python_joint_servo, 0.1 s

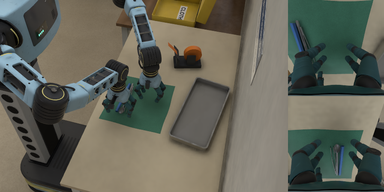R joints 82 30 -108 103 -102 71 76, 419 -83 47, 0 0 -100, -100 0 0, 71, tips 19 -44 131, 19 43 131, -19 43 131, -19 -43 131. L joints 77 10 -98 67 -99 75 59, 515 21 46, 0 0 -100, 100 0 0, 50, tips 19 33 131, 19 -33 131, -19 -33 131, -19 33 131. Torso joints 809. Base. Camera 750 -859 1145, -18 61 -77, 96 28 0
right.servo_j([1.433, 0.531, -1.879, 1.793, -1.786, 1.233, 1.322])
right.gripper.move(0.071)
right.move_thumb(0.019, -0.044, 0.131)
right.move_index(0.019, 0.043, 0.131)
right.move_middle(-0.019, 0.043, 0.131)
right.move_ring(-0.019, -0.043, 0.131)
left.servo_j([1.337, 0.179, -1.714, 1.171, -1.722, 1.311, 1.029])
left.gripper.move(0.050)
left.move_thumb(0.019, 0.033, 0.131)
left.move_index(0.019, -0.033, 0.131)
left.move_middle(-0.019, -0.033, 0.131)
left.move_ring(-0.019, 0.033, 0.131)
torso.move(0.809)
base.move(0.000, 0.000, 0.000)

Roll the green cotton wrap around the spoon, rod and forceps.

right.servo_j([1.440, 0.541, -1.874, 1.785, -1.774, 1.237, 1.300])
right.gripper.move(0.054)
right.move_thumb(0.019, -0.032, 0.131)
right.move_index(0.019, 0.031, 0.131)
right.move_middle(-0.019, 0.031, 0.131)
right.move_ring(-0.019, -0.031, 0.131)
left.servo_j([1.341, 0.222, -1.718, 1.237, -1.729, 1.311, 1.052])
left.gripper.move(0.033)
left.move_thumb(0.019, 0.021, 0.131)
left.move_index(0.019, -0.021, 0.131)
left.move_middle(-0.019, -0.021, 0.131)
left.move_ring(-0.019, 0.021, 0.131)
